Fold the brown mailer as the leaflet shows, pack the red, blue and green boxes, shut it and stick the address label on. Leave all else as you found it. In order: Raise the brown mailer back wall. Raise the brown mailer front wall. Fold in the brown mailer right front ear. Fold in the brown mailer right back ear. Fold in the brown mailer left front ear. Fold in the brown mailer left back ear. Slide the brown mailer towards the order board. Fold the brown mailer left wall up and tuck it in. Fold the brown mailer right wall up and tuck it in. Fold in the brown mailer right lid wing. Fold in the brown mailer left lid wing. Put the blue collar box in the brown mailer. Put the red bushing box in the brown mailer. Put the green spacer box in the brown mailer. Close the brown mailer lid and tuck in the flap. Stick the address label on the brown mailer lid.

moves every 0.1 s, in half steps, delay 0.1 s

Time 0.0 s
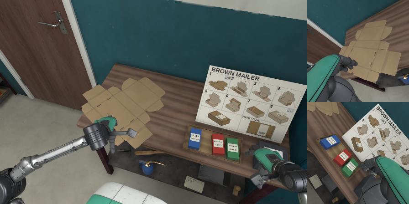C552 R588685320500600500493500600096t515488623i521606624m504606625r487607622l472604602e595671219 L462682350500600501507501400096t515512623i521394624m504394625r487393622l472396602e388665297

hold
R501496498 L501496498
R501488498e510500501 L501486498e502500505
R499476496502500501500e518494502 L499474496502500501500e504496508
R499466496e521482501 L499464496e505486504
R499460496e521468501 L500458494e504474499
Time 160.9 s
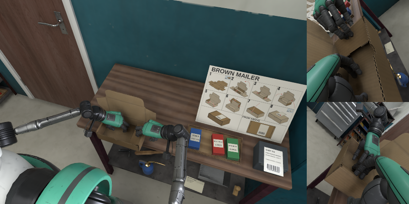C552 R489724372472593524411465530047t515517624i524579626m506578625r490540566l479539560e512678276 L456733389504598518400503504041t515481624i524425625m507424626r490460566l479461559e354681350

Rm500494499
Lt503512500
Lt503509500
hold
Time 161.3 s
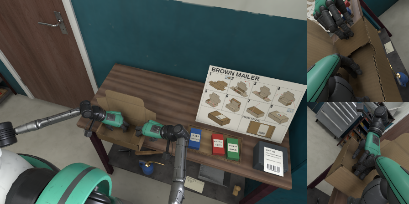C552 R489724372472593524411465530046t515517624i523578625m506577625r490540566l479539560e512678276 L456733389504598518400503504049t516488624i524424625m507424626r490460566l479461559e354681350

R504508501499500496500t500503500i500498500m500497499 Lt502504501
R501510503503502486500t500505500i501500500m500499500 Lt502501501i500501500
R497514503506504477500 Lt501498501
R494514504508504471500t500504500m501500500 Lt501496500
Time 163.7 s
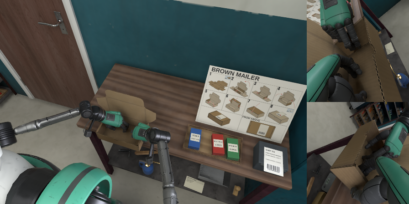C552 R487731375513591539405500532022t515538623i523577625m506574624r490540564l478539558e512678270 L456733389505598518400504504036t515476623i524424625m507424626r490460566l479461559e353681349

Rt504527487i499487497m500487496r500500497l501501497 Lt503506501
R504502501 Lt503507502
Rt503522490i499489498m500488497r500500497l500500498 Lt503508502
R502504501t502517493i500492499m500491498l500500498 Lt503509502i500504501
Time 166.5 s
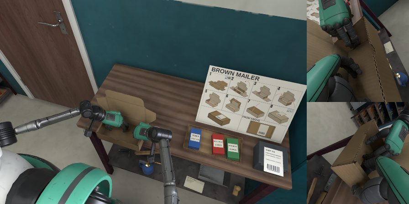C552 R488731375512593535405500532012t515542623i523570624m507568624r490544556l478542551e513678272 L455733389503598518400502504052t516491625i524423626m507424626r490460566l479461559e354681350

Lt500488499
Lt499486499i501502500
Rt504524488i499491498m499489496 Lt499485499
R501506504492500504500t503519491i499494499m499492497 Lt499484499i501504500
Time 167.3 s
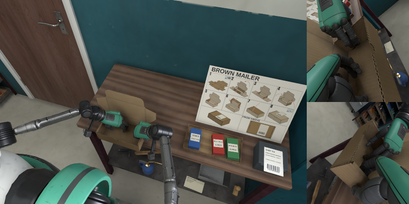C552 R488731375510595529405500532012t515541623i523569624m506568624r490544555l478542551e513677275 L455733389504598518400503504043t514482624i524422625m507424626r490460566l479461559e353681350

Ri500499500m500497499 Lt502494499i500505500
R503512503497502501500t503514495m500496499 Lt502498500
R502510501504502499500t504523489i499493498m500491497 Lt502500501
R502506501512500496500t505528485i499490497m500489495 Lt502503501
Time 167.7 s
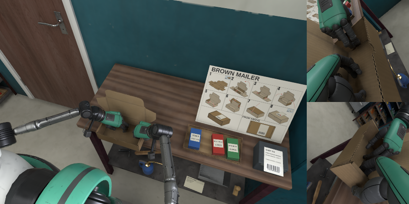C552 R488731375510595529405500532013t515541623i523570625m506568624r490544555l478542551e513677275 L455733389506598518400505504034t514473623i524424625m507424626r490460566l479461559e353681349

R500506500511500498500t504529485i499489497m500487495 Lt502504501
Lt503506502
Lt503507502
Lt503509502i501503501
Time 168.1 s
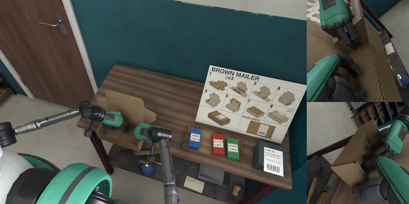C552 R488731375512593535405500532010t516543623i523568624m507567624r490544556l478542551e513677272 L456733389505598518400505505034t514474623i524425625m507424626r490460566l479461559e353681349

Rt503525488i499491498 Lt503510502
R499508502492500504500t502520491i499494499m499490497 Lt503512502
R501510504483500505500t502517493i499496500m499492498 Lt503512501
R501512504483500505500t502515494i500497500m499494498 Lt503514501i500501500
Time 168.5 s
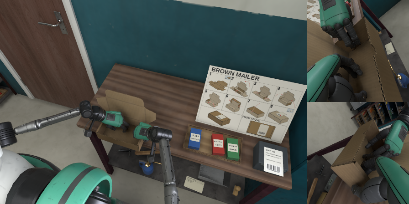C552 R488731375511593534405500532010t516543623i523568624m506567624r490544556l478542551e513677272 L456733389505598518400504505035t515475624i524426626m507424626r490460566l479461559e353681349

Rt502514494i500498499m500495498 Lt503514501
Rt502513495 Lt503514501i500501500
Ri500499499m500496498 Lt503514501i501500500
R501512503497502501500t503515494i500498500
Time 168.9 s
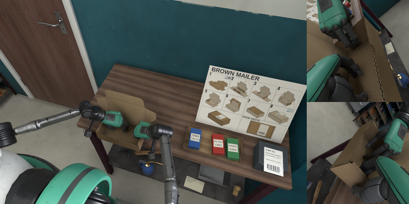C552 R488731375510595529405500531011t515542624i523569624m506567624r490544555l478542551e513677275 L456733389505598518400504504039t515480624i524426626m507424626r490460566l479461559e354681349

R501510503504502499500t504525488i499493498m500491496
R502508501512502496500t505529485i499490498m500488496 Lt502511501
R500506500511500498500t504529484m500487495 Li501500500
Rt504528485i499490498 Lt501507501
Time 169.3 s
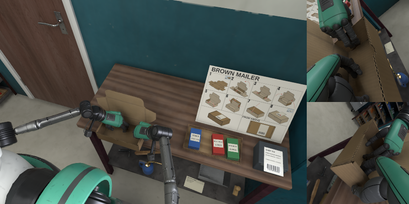C552 R488731375511594533405500532010t516543623i523568624m506567624r490544556l478542551e513677273 L456733389504598518400503504046t516485624i524425626m507424626r490460566l479461559e354681350

Lt501504501
Lt501501501
Lt501498500
Rt503526487i499492498m499489496 Lt501497500i500500499
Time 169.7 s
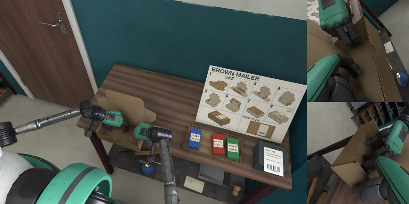C552 R488731375512593535405500532008t516543623i523567624m507566624r490544556l478542551e513677272 L456733389503598518400502504050t516490625i524424625m507424626r490460566l479461559e354681350

R499508504492502504500t502521491i499495499m499491497 Lt501495500
R501512504483502505500t502517492i499497499m499493497 Lt501494500i500501500
R501512504485500505500t502515494i500498500m500494498 Lt501493500
Rt502514494i500499500m500495498 Lt501492500
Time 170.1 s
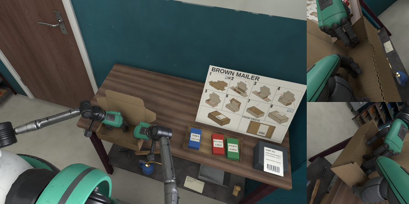C552 R488731375511595530405500532009t515542623i523567624m506566624r490544555l478542551e513677274 L455733389503598518400502504050t515489625i524423625m507424626r490460566l479461559e354681350

Rt502514495i501500500m500496499 Lt502491500
R501514504495502502500t502513495m500497499 Lt502490500i500503501
Lt502489500
Li500504501
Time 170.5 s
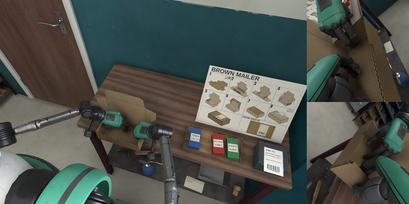C552 R488731375510595529405500532010t515542624i524568625m506566624r490544555l478542551e513677275 L455733389503598518400503504049t515488625i523423625m507424626r490460566l479461559e354681350

Rt503515494i499499500 Lt502487499
R501512503502500501500t504525488i499494498m500492496r500499501 Lt502487499
R501510503507500498500t505530484i499491497m500489495 Lt502486499i501504500
R499508502511502498500t505530484 Lt503487499i501504500
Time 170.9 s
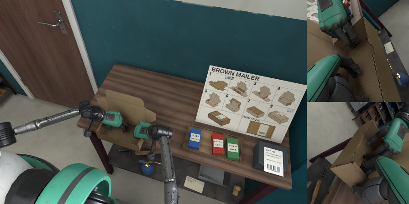C552 R488731375511595531405500532009t515543624i523567624m506566624r490544556l478542551e513677274 L455733389504598518400503504045t514484625i523423626m507424626r490460566l479461559e353681350

R500504500514502497500t504531484i499491498m499488495
R500502500512502502500t504530484 Li500504499
R499500502509500510500m499487495 Lt502493499
R499500502508500513500 Lt502495499
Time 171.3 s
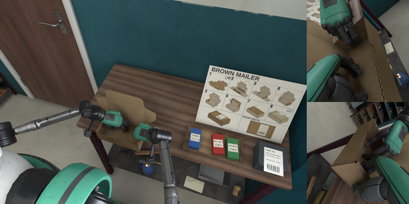C552 R488731375512592538406499533005t516545623i524565624m506564624r490544557l478542551e513677270 L455733389504598518400504504038t515477624i524424625m507424626r490460566l479461559e353681350

R499498502507500515500 Lt502498500
R499498502506502513500m500490495 Lt502499500
Lt502500500i500504500
Ri499495498m499489495 Lt502501500
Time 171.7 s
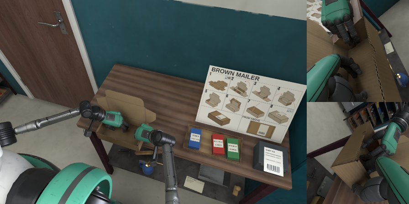C552 R489731375505590542406490532004t516545623i523564624m506564624r490544557l478542551e513678268 L455733389504598518400504504037t515477623i524424625m507424626r490460566l479461559e353681350

Lt502502501
Lt502503501
Lt502503501
Rt503529484 Lt502504502
Lt502505502i500502501
Lt502506502
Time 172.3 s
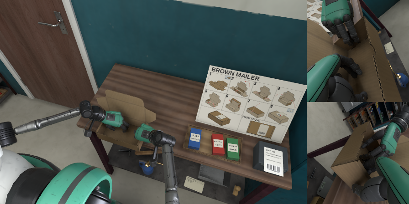C552 R489731375505590542406490532004t516545623i523564624m506564624r490544557l478542551e512678268 L456733389504598518400504504038t515478624i524425625m507424626r490460566l479461559e353681349

Lt502507501
Rt503526486i499495499m500489495 Lt502508501
R496500505497500501500t502521490i499498500m500492496r500500498 Lt502508501
R496504505494500498500t501518492i499500500m500494497 Lt502509501i501500500
R496506505492500497500t501515493i500501500m500495498 Li500499500
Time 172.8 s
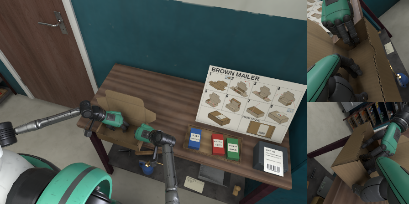C552 R488731375505591542406491532004t516545623i523564624m506564624r490544557l478542551e513678268 L456733389504598518400504505038t515478624i524426626m507424626r490460566l479461559e354681350

R498510506492500499500t501514494i501502500m500496498 Lt502510501
R498514506492500499500t501513495 Lt502511501
R498516506490502499500t501512495i500498500m500497499 Lt503512501i501498500
R498520506488502498500i499498500 Lt503513501
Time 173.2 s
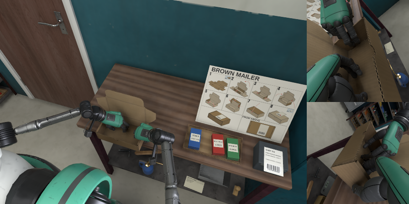C552 R488731375507592538406494532006t515544623i523566624m506564624r490544556l478542551e513677270 L456733389504598518400503505038t515478624i523426625m507424626r490460566l479461559e354681350

R498524506488500498500m500498499
R500528506488500498500 Lt503514501
R500530506486500497500 Lt503515501i501498501
R500530506 Lt503516501
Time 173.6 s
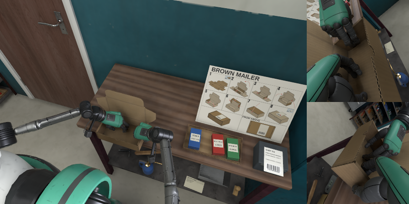C552 R488731375509594534405498532006t514543623i523565624m506564624r490544555l478542551e513677272 L456733389504598518400503504038t515478624i523426625m507424626r490460566l479461559e354681350

Li502497501
Lt503514500i502497500
Rt503512496i500501500 Lt503513500
hold
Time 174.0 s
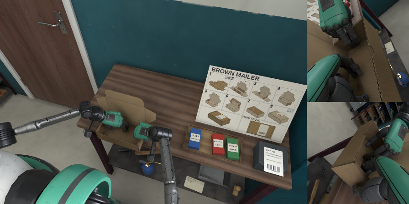C552 R488731375510594532405499532006t514543623i523564624m506564623r490544554l478542551e513677273 L456733389504598518400503504044t515483624i523425625m507424626r490460566l479461559e354681349

Lt503509501
Lt502507501
Lt502504501
R501524504 Lt502502501
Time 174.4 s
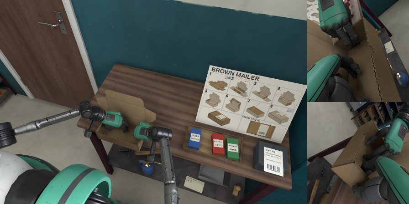C552 R488731375510594532405499532007t514543624i523565624m506564623r490544554l478542551e513677273 L455733389504598518400503504050t516489624i524424625m507424626r490460566l479461559e354681350

R501516504496500501500 Lt502498501
Rt502512495 Lt502497501i501499501
Lt502495501
Lt501493500
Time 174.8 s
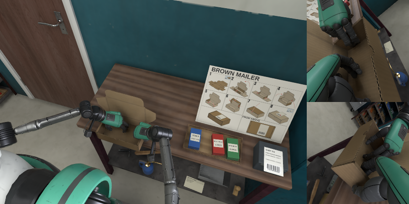C552 R488731375511594532405500532006t514543624i523565624m506564624r490544554l478542551e513677273 L455733389503598518400502504052t516491625i524424625m507424626r490460566l479461559e354681350

Lt501492500
Rt502510497 Lt501490500
R501514504t501504499m500499500 Lt501489500i500500501
R501512504t500499500m500501500r500500501 Lt501488499
